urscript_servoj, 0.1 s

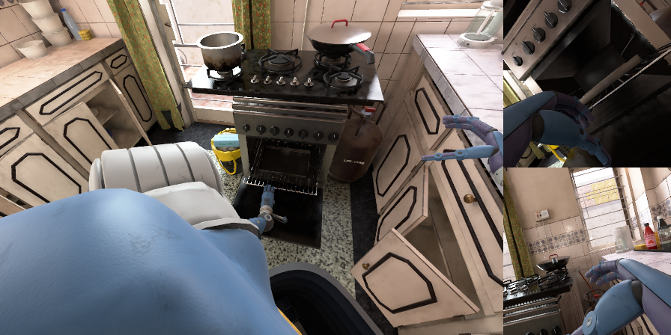R joints 75 29 -86 101 9 -7 124, 707 201 924, -15 92 -37, 89 29 35, 116, tips 15 -27 139, 23 111 142, 6 111 142, -11 111 137. L joints -15 17 5 81 -79 -42 121, 446 621 303, 44 44 -78, -42 -67 -62, 55, tips 15 -6 144, 23 -77 142, 5 -75 142, -10 -78 137. Torso joints 303. Camera 67 70 1344, 29 59 -75, 86 -51 -7
servoj([1.3111, 0.5117, -1.4935, 1.7697, 0.1540, -0.1191, 2.1559]) # right
rq_move(0) # right
set_thumb([0.015, -0.027, 0.139]) # right
set_index([0.023, 0.111, 0.142]) # right
set_middle([0.006, 0.111, 0.142]) # right
set_ring([-0.011, 0.111, 0.137]) # right
servoj([-0.2670, 0.2914, 0.0815, 1.4095, -1.3808, -0.7375, 2.1172]) # left
rq_move(134) # left
set_thumb([0.015, -0.006, 0.144]) # left
set_index([0.023, -0.077, 0.142]) # left
set_middle([0.005, -0.075, 0.142]) # left
set_ring([-0.010, -0.078, 0.137]) # left
set_torso([0.303])

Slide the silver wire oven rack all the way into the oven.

servoj([-0.1977, 0.3286, 0.0819, 1.3256, -1.3953, -0.7075, 2.1546]) # left
rq_move(133) # left
set_thumb([0.015, -0.005, 0.143]) # left
set_middle([0.006, -0.077, 0.142]) # left
